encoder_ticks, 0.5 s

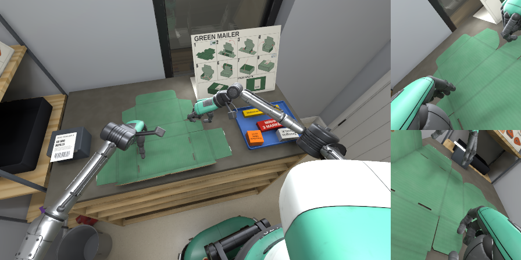R joints 67 25 -53 73 84 -63 -40, 606 -23 19, 5 15 -99, 33 93 15, 19, tips 16 24 106, 17 71 108, 6 44 75, -10 40 66, -21 39 60. L joints 109 64 -100 109 74 -58 36, 553 228 93, -4 1 -100, -97 24 4, 96, tips 15 13 123, 21 -106 124, 4 -106 125, -12 -107 122, -28 -102 103. Torso joints 220. Base. Camera 175 176 679, 51 -21 -84, -38 -93 1
2810,2333,1442,2878,2999,1331,1597,19,16,24,106,17,71,108,6,44,75,-10,40,66,-21,39,60,3283,2781,907,3284,2890,1392,2456,96,15,13,123,21,-106,124,4,-106,125,-12,-107,122,-28,-102,103,220,0,0,2048

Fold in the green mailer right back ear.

2792,2313,1439,2832,3001,1346,1543,19,17,23,106,17,71,108,6,44,75,-10,40,67,-22,39,59,3279,2938,922,3537,2804,1306,2614,96,15,12,122,22,-106,124,4,-106,125,-12,-107,122,-28,-104,102,220,0,0,2048
